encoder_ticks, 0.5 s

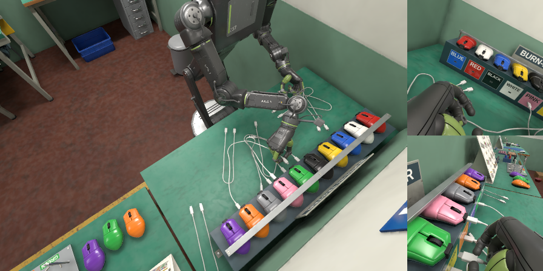R joints 39 -1 -27 73 -34 -101 116, 612 -199 101, 49 -8 -87, -6 -100 6, 3, tips 18 33 107, 18 57 109, 6 45 63, -10 43 56, -22 42 51. L joints -18 16 -24 128 -15 -40 95, 402 73 95, 50 -72 -47, -82 -57 0, 10, tips 17 -29 106, 17 -65 108, 6 -43 74, -10 -40 66, -21 -39 59. Torso joints 458. Base. Camera 688 -594 855, -42 25 -87, 59 81 -5
2493,2034,1746,2879,1662,894,3364,3,18,33,107,18,57,109,6,45,63,-10,43,56,-22,42,51,1842,2233,1777,3507,1881,1594,3128,10,17,-29,106,17,-65,108,6,-43,74,-10,-40,66,-21,-39,59,458,0,0,2048

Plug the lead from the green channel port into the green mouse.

2535,2043,1721,2817,1702,905,3388,1,19,40,104,20,49,104,6,45,63,-11,43,55,-21,41,52,1842,2233,1778,3506,1880,1596,3128,10,17,-29,106,17,-65,108,6,-44,74,-10,-40,66,-21,-39,59,459,0,0,2048
